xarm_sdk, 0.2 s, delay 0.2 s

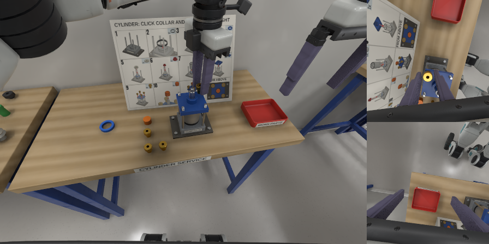R 455 -313 197, 0 0 -100, -21 98 0, 128. L 524 -48 141, 0 0 -100, -88 -48 0, 33. Base. Head 0 50. Camera 147 1 424, 64 1 -77, 1 -100 0
right.set_servo_cartesian([455.1, -312.6, 196.7, 179.8, -0.2, -168.0])
right.set_gripper_position(850)
left.set_servo_cartesian([523.8, -48.1, 141.1, -179.8, 0.1, -61.2])
left.set_gripper_position(222)
base.move(0.0, 0.0, 0.0)
head.move(0.5, 50.3)

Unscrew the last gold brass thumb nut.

right.set_servo_cartesian([455.0, -312.6, 196.6, 179.8, -0.2, -168.0])
left.set_servo_cartesian([524.1, -47.8, 140.7, -180.1, 0.2, -116.7])
base.move(-0.1, 0.0, 0.0)
